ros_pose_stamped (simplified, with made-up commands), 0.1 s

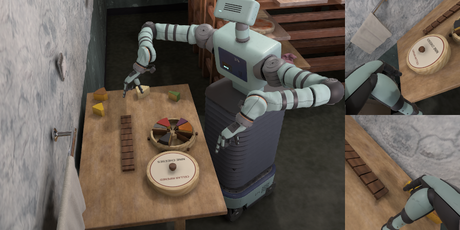R 564 -230 132, 5 18 -98, 96 -28 0, 55, tips 13 -7 104, 13 85 105, 5 36 62. L 521 369 196, 0 0 -100, -98 18 0, 55, tips 13 6 104, 13 -85 105, 6 -37 62. Base. Camera 1239 998 1098, -47 -63 -62, -79 61 -2
right_pose: {position: {x: 0.5643, y: -0.2296, z: 0.1317}, orientation: {x: -0.797, y: -0.597, z: -0.075, w: 0.055}}
right_gripper: {position: 0.0550}
right_thumb: {thumb_x: 0.0126, thumb_y: -0.0067, thumb_z: 0.1044}
right_index: {index_x: 0.0126, index_y: 0.0855, index_z: 0.1050}
right_middle: {middle_x: 0.0054, middle_y: 0.0362, middle_z: 0.0619}
left_pose: {position: {x: 0.5209, y: 0.3690, z: 0.1957}, orientation: {x: 0.642, y: -0.767, z: -0.001, w: 0.000}}
left_gripper: {position: 0.0546}
left_thumb: {thumb_x: 0.0129, thumb_y: 0.0062, thumb_z: 0.1043}
left_index: {index_x: 0.0127, index_y: -0.0852, index_z: 0.1051}
left_middle: {middle_x: 0.0055, middle_y: -0.0369, middle_z: 0.0619}
base: {forward: 0.0000, left: 0.0000, turn_left: 0.000}

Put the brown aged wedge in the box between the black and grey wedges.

right_pose: {position: {x: 0.5867, y: -0.2900, z: 0.1313}, orientation: {x: -0.877, y: -0.468, z: -0.099, w: 0.050}}
right_gripper: {position: 0.0551}
right_thumb: {thumb_x: 0.0122, thumb_y: -0.0066, thumb_z: 0.1046}
right_index: {index_x: 0.0126, index_y: 0.0855, index_z: 0.1053}
right_middle: {middle_x: 0.0054, middle_y: 0.0364, middle_z: 0.0618}
left_pose: {position: {x: 0.5210, y: 0.3691, z: 0.1956}, orientation: {x: 0.642, y: -0.767, z: -0.001, w: 0.000}}
left_gripper: {position: 0.0548}
left_thumb: {thumb_x: 0.0130, thumb_y: 0.0070, thumb_z: 0.1045}
left_index: {index_x: 0.0127, index_y: -0.0851, index_z: 0.1052}
left_middle: {middle_x: 0.0056, middle_y: -0.0367, middle_z: 0.0614}
